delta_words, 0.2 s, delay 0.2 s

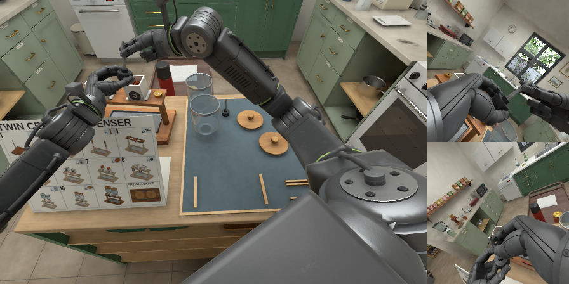R -206 232 450, -92 29 -27, -20 23 95, 3, tips 12 31 105, 20 45 106, 5 47 105, -9 36 47, -18 35 43. L -225 287 438, 70 10 71, 71 5 -70, 27, tips 12 -18 104, 20 -59 105, 5 -57 105, -8 -34 49, -18 -33 44. Base. Head -33 52. Camera 633, 0 79 61, 100 0 0

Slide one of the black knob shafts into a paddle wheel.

R right 0 open 6t500496500i499503500m500503500r500499500l500500500 L right 0 tipaway 0 close 15t503468488i498517495m500516493r500500500l500499499
